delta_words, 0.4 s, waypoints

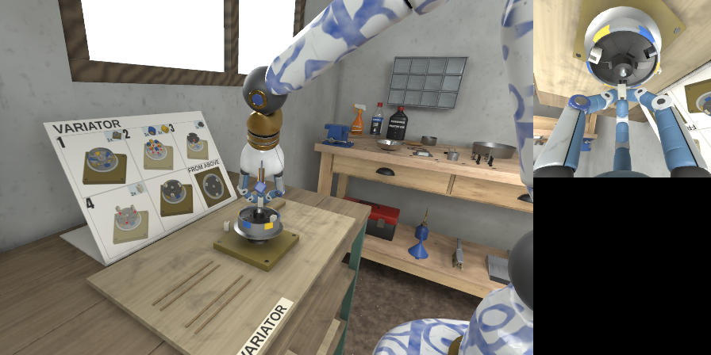R -2 239 574, 0 91 42, -86 -22 46, 5, tips 0 -13 146, 12 7 146, -4 3 142. Base. Camera 356, 1 32 95, 100 -5 0

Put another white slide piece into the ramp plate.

R away 2 cw 2 close 5t500508496i492490495m501499499 B500500500
